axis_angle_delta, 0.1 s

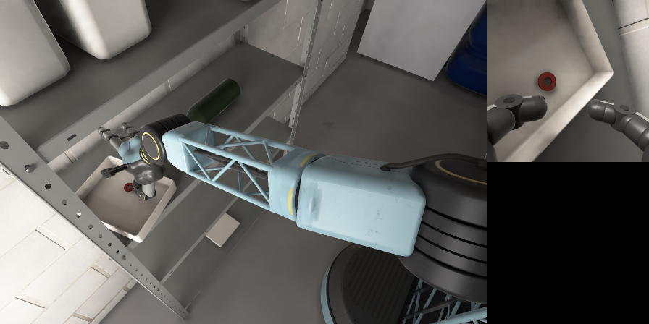R 899 490 64, 60 15 -78, 77 -35 53, 42, tips 0 -34 159, 30 124 157, 0 31 161, -30 122 159. Camera 400 650 701, 36 -47 -81, -79 -61 0

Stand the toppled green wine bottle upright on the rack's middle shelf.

position: -0.7 -2.2 1.9; rotation: -0.30 -0.94 0.16 3.1; gripper: 6.4; thumb: 0.0 -1.2 1.3; index: 0.0 0.0 0.0; middle: 0.0 1.3 1.2; ring: 0.0 0.3 -0.3
